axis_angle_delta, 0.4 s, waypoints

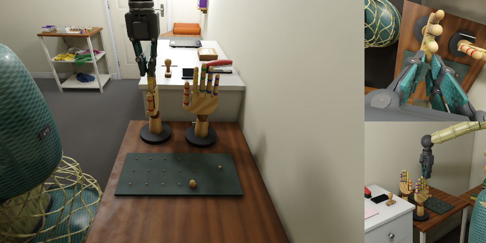R 579 32 302, 1 0 -100, 100 -4 1, 14. Base. Camera 674 -526 506, 2 81 -58, 100 -1 2

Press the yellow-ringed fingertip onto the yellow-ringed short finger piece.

position: 0.0 0.0 0.0; rotation: 0.27 0.96 0.00 0.5; gripper: 2.8
base: 0.0 0.0 0.0
